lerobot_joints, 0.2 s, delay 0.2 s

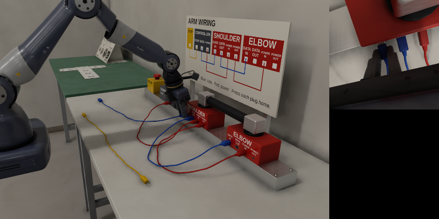R joints 5 53 68 2 41 -7, 671 -48 65, 30 0 -95, 0 -100 0, 15. Torso joints 529. Base. Camera 171 -921 467, 40 84 -36, 90 -43 0
{"j1.pos": 5.1, "j2.pos": 53.0, "j3.pos": 68.0, "j4.pos": 2.4, "j5.pos": 41.5, "j6.pos": -6.6, "grip.pos": 13, "t1.pos": 529.2, "forward.pos": 0.0, "left.pos": 0.0, "turn_left.pos": 0.0}

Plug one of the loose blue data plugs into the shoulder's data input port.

{"j1.pos": 5.1, "j2.pos": 54.6, "j3.pos": 65.0, "j4.pos": 2.7, "j5.pos": 42.6, "j6.pos": -6.9, "grip.pos": 0, "t1.pos": 529.2, "forward.pos": 0.0, "left.pos": 0.0, "turn_left.pos": 0.0}
